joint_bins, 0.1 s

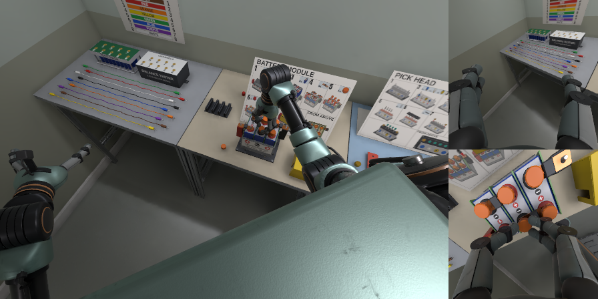R joints 19 19 89 20 -108 161, 508 -356 163, 0 1 -100, -95 -32 0, 14, tips 0 -16 145, 12 16 146, -12 16 146. L joints -13 17 136 0 -55 92, 530 282 348, 93 4 -37, -5 -97 -25, 126, tips 0 75 145, 12 -74 147, -12 -74 147. Torso joints 935. Base. Camera 115 -26 801, 47 -20 -86, -39 -92 0

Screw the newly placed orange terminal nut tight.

128 128 128 128 127 86 32 128 126 128 128 130 128 128 130 128 128 128 128 128 128 128 255 128 128 128 128 128 128 128 128 128 128 128 128 128
